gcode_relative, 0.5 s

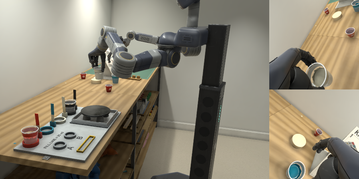R 671 -239 173, 0 0 -100, 96 27 0, 84, tips 15 -3 124, 24 96 126, 7 96 125, -10 40 66, -21 39 60. L 476 250 229, 0 -1 -100, -94 35 0, 50, tips 15 -10 124, 23 -76 125, 6 -76 125, -10 -42 56, -22 -42 51. Base. Camera -354 1399 538, 44 -85 -29, -88 -47 4

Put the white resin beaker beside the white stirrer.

T1 G91 G1 X-0.1 Y0.3 Z0.1 A0.0 B0.0 C0.0 S84.3
T2 G91 G1 X-11.7 Y119.4 Z9.8 A0.0 B0.0 C0.0 S35.4
T2 M100 (thumb) -1.2 0.6 0.0
T2 M100 (ring) -0.9 -0.8 -0.9
